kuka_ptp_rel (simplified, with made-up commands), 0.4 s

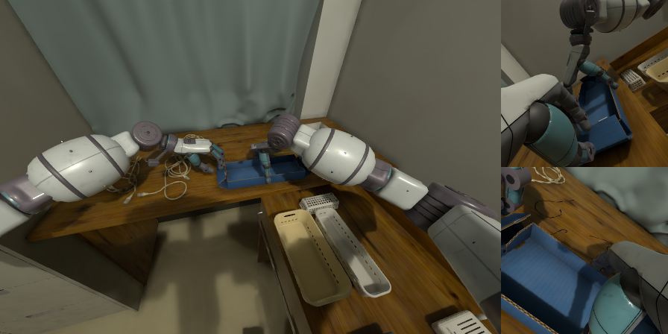R joints 86 43 -57 107 46 -81 45, 768 -146 132, -8 0 -100, 99 15 -8, 119, tips 22 -11 152, 30 132 151, 6 130 155. L joints 96 46 -70 95 114 -48 -49, 759 56 177, 8 -36 -93, -17 91 -37, 19, tips 22 -42 153, 30 -80 155, 6 -82 154. Torso joints 410. Base. Head -9 40. Camera 229 -12 611, 76 -11 -64, -15 -99 0

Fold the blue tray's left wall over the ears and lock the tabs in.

R: PTP_REL {A1 -0.17, A2 0.00, A3 -0.07, A4 -0.14, A5 -0.05, A6 0.19, A7 -0.04}
R: GRIP(106.9)
R: SET_middle({middle_x 0.3, middle_y -1.0, middle_z 0.5})
L: PTP_REL {A1 -8.60, A2 -0.32, A3 6.47, A4 -1.91, A5 8.56, A6 2.27, A7 -11.76}
L: GRIP(7.1)
L: SET_thumb({thumb_x 0.2, thumb_y -6.4, thumb_z -0.3})
L: SET_index({index_x 0.0, index_y 7.5, index_z -0.3})
L: SET_middle({middle_x 0.0, middle_y 7.0, middle_z 0.0})
SET_torso({t1 1.4})
